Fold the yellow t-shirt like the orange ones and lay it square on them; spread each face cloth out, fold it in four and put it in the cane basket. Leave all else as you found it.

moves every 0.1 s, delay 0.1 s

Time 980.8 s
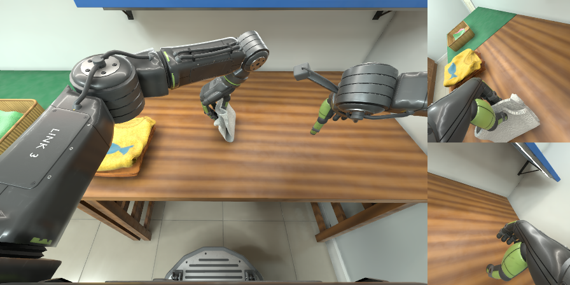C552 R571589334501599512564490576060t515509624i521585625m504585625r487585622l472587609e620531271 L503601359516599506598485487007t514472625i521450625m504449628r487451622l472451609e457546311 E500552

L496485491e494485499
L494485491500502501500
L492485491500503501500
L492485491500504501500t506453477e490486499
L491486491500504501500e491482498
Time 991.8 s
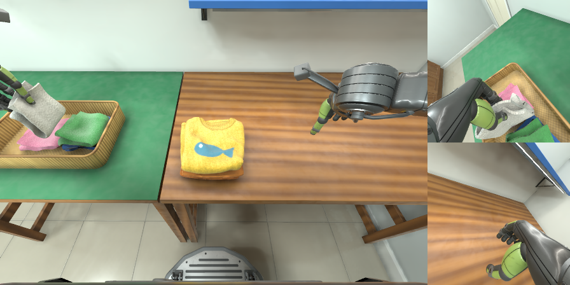C552 R572589335501599512564490576060t515509624i521585625m504585625r487585622l472587609e621532271 L365585350520598505598480499007t514471625i521449626m504448628r487452622l472451609e378533270 E500552

L501502499
L501506499500500499500
L500510498
L500512498
L500513499
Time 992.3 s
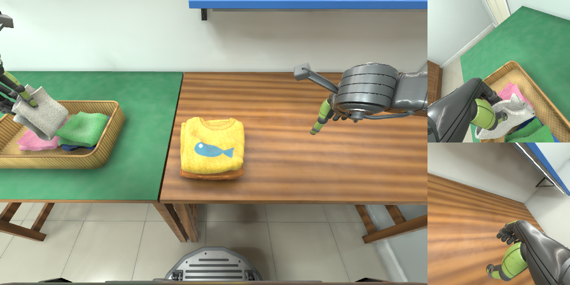C552 R572589335501599512564490576060t515509624i521585625m504585625r487585622l472587609e621532271 L365588350521598505598479499007t514471625i521449626m504448628r487452622l472451609e377534270 E500552

L500512499
L499510499501499499500
L496509499
L492508499500500499500
L489508499
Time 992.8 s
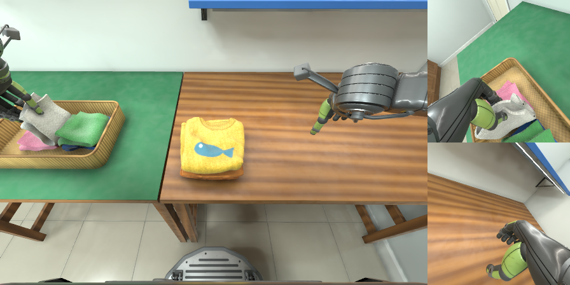C552 R572589335501599512564490576060t515509624i521585625m504585625r487585622l472587609e621532271 L363595350522597505598478499007t514471625i521449626m504448628r487452622l472451609e376537270 E500552

L487508499500500499500
L487507499
L489507499
L490508499500500499500
L492509499
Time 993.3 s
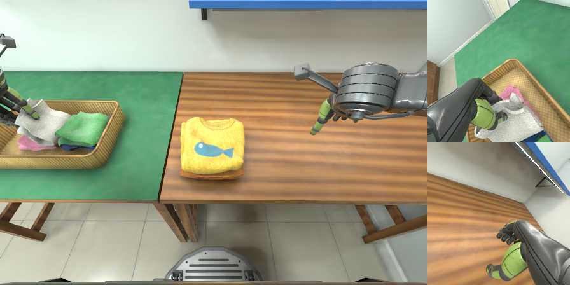C552 R572589335501599512564490576060t515509624i521585625m504585625r487585622l472587609e621532271 L357600350523597505597477499007t514471625i521449626m504448628r487452622l472451609e376539270 E500552

L493510499501500499500
L493511499
L493511499
L495510499500499499500
L496509499
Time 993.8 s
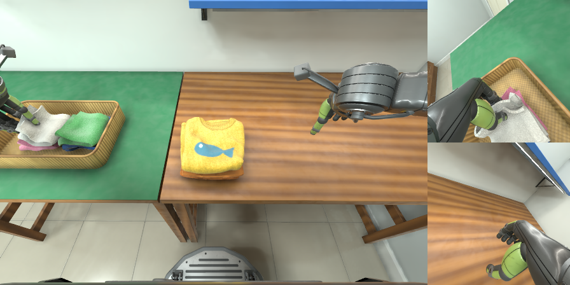C552 R572589335501599512564490576060t515509624i521585625m504585625r487585622l472587609e621532271 L352607350524597505597476499007t514471625i521449626m504448628r487452622l472451609e376542271 E500552

L498506499
L499504499
hold
hold
hold
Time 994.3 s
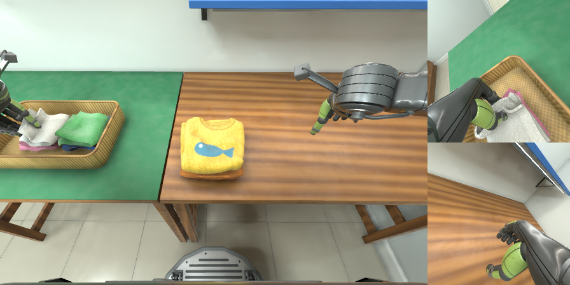C552 R572589335501599512564490576060t515509624i521585625m504585625r487585622l472587609e621532271 L351610350525597505597475499007t514471625i521449626m504448628r487452622l472451609e376543272 E500552

hold
Lt506457480i497522489m501514492r500499500l499498501
Lt503477492i500500499m500496498r500491501l496487503
Lt501507500i500476502m499474501r499474501l498472502
L501499499500501500500t500522500i500470500m499471498r499468501l502471500
Lt500528500i498475498m500477497r501475498l502477498
L500499500500500500500t500520499i499483497m500487497r502489498l501487498
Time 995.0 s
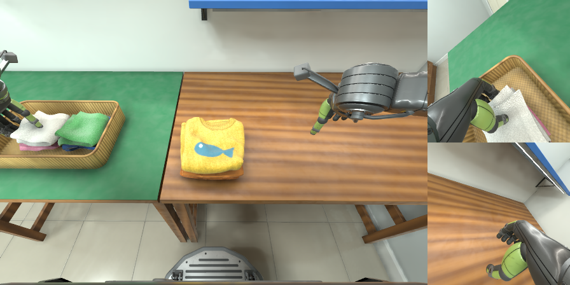C552 R572589335501599512564490576060t515509624i521585625m504585625r487585622l472587609e621532271 L351610350525597505597475499044t515482625i522424627m504422627r486424624l471422611e376543272 E500552

Lt500506499i499493499m500495499r501494498l501493498
L501498499t500499500i500498500r500496500
Li500501500
Lt500498500l500499500
hold
hold
